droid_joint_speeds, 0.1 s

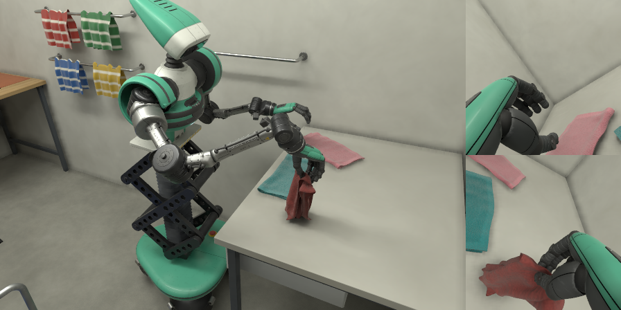R joints 70 42 -38 78 79 -83 -30, 611 -241 381, 0 -1 -100, 62 79 -1, 1, tips 16 43 122, 19 60 125, 5 57 125, -12 53 122, -27 54 109. L joints -9 25 -4 136 -17 -37 38, 509 227 332, 74 2 -67, -67 -2 -74, 40, tips 15 -19 124, 21 -74 125, 4 -75 125, -13 -75 121, -28 -77 109. Torso joints 227. Base. Camera 764 -1138 976, -34 80 -50, 93 37 -4

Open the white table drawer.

[0.29, 0.03, -0.15, 0.12, 0.28, -0.22, 0.05, 1.00, 0.000, 0.000, 0.000, 0.000, 0.000, 0.000, 0.000, 0.000, 0.000, 0.000, 0.000, 0.000, 0.000, 0.000, 0.000, 0.01, 0.01, 0.00, 0.01, 0.01, -0.02, 0.00, 0.58, 0.000, 0.000, 0.000, 0.000, 0.000, 0.000, 0.000, 0.000, 0.000, 0.000, 0.000, 0.000, 0.000, 0.000, 0.000, -0.004, 0.000, 0.000, 0.00]
